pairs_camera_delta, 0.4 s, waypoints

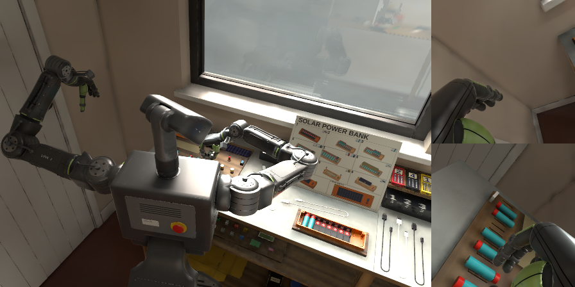R -31 58 1422, -13 75 64, -89 -37 25, 22, tips 15 28 125, 24 66 126, 6 65 125, -10 40 66, -21 39 60. L -510 -170 1279, -3 79 62, -17 60 -78, 96, tips 15 12 123, 21 -106 124, 4 -106 125, -13 -107 122, -28 -104 102. Base. Camera 1006, 3 -79 -62

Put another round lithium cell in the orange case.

R: position x=-70 y=-20 z=+52 rotation rx=+0.7 ry=-0.6 rz=+1.2 grip=+1 thumb thumb_x=+0 thumb_y=+0 thumb_z=+0 index index_x=+0 index_y=+0 index_z=-1 ring ring_x=+0 ring_y=+0 ring_z=+0 little little_x=+0 little_y=+0 little_z=-1 | L: position x=+0 y=+0 z=+0 rotation rx=+0.0 ry=+0.1 rz=+0.0 | base forward=+0 left=+0 turn_left=+0.0
